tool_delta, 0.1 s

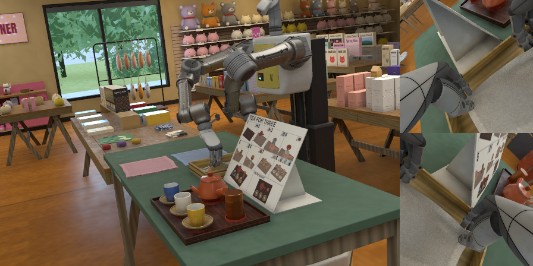R 7 531 1793, -10 97 22, 42 24 -88, 12, tips 16 37 134, 25 65 136, 7 67 135, -11 60 131. L 181 530 1861, -9 97 23, -29 -25 92, 12, tips 17 -39 134, 24 -67 135, 6 -66 136, -11 -62 131. Base. Camera 593, -2 21 98, 99 11 0

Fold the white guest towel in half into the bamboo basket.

R501487482494500500499t500501500i500500500m500501500r500500500 L502513483506500500506t499506500i500498501m500497500r500492500 B500500500
